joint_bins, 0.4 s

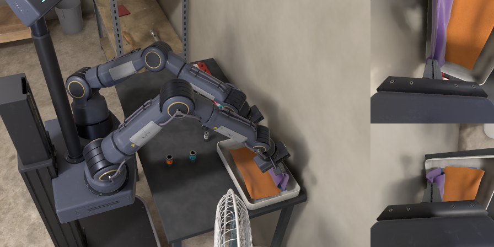R joints -6 44 -30 80 17 27 62, 651 -335 119, 49 -1 -87, -87 0 -49, 2. L joints -34 72 2 49 -45 52 -34, 651 -141 117, 49 0 -87, -87 0 -49, 2. Torso joints 504. Base. Camera 44 -1061 1225, 23 67 -70, 94 -33 0

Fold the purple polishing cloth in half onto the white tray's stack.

138 119 142 157 133 95 112 0 117 121 113 163 116 103 160 0 128 128 128 128
